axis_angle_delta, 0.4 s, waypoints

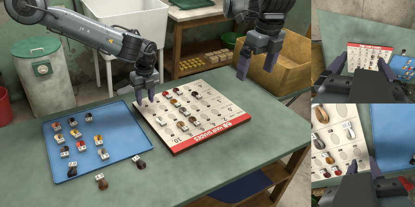R 130 -176 877, 0 0 -100, -2 -100 0, 38. L 388 62 1082, 0 0 -100, 0 -100 0, 94. Base. Camera 821 -481 1461, -70 35 -62, 45 89 1

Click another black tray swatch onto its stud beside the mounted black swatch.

right position: -4.0 -15.2 -0.6; rotation: -0.01 0.01 -1.00 5.7
left position: 0.0 0.0 0.0
base: 0.0 0.0 0.0
